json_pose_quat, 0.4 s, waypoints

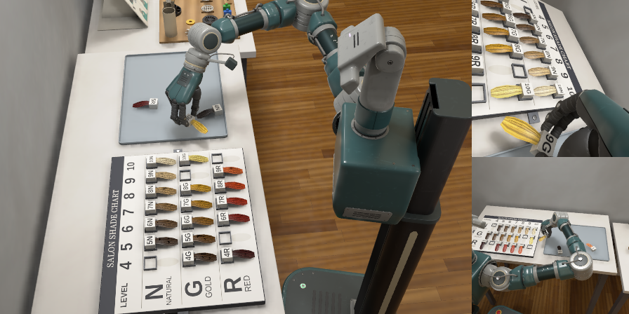R 506 -181 82, 0 -1 -100, 46 89 -1, 23, tips 15 27 124, 23 66 125, 6 65 125, -10 42 56, -22 41 52. Base. Camera 210 867 1070, 11 -68 -73, -99 -15 0
{"arm": {"position": [0.506, -0.181, 0.082], "rotation": [0.001, 0.237, 0.971, -0.003], "gripper": 0.023, "thumb": [0.015, 0.027, 0.124], "index": [0.023, 0.066, 0.125], "middle": [0.006, 0.065, 0.125], "ring": [-0.010, 0.042, 0.056], "little": [-0.022, 0.041, 0.052]}, "base": [0.000, 0.000, 0.000]}

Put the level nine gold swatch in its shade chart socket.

{"arm": {"position": [0.492, -0.078, 0.081], "rotation": [-0.002, 0.002, 1.000, 0.002], "gripper": 0.008, "thumb": [0.016, 0.041, 0.120], "index": [0.023, 0.059, 0.123], "middle": [0.006, 0.058, 0.122], "little": [-0.021, 0.041, 0.052]}}
